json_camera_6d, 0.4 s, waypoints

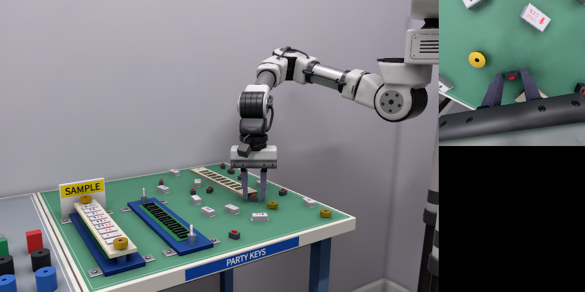R 87 121 1029, 3 98 21, -99 0 12, 32. Base. Camera 1186, -1 -98 -22
{"arm": {"position": [0.087, 0.121, 1.029], "rotation": [-0.116, 0.214, -0.970, -0.993, 0.000, 0.119], "gripper": 0.032}, "base": [0.000, 0.000, 0.000]}

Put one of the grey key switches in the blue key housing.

{"arm": {"position": [0.086, 0.121, 1.030], "rotation": [-0.116, 0.214, -0.970, -0.993, 0.000, 0.119], "gripper": 0.024}, "base": [0.000, 0.000, 0.000]}
